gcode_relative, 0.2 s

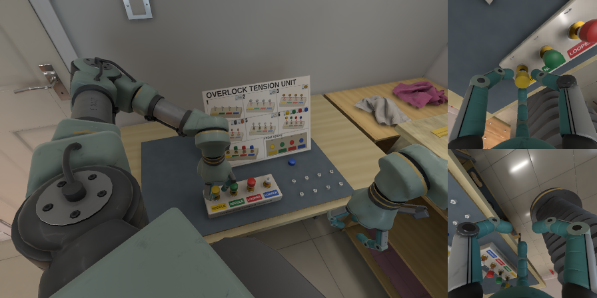R 464 1 137, 0 0 -100, -99 -12 0, 36, tips 0 -26 132, 23 13 133, -23 13 133. L 307 344 95, 0 0 -100, 80 -59 0, 35, tips 0 25 147, 22 -12 147, -22 -12 146. Base. Head 47 46. Camera 80 61 662, 47 50 -73, 73 -68 0

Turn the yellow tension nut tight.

T2 G91 G1 X0.0 Y0.0 Z0.0 A-0.2 B0.2 C23.5 S34.2
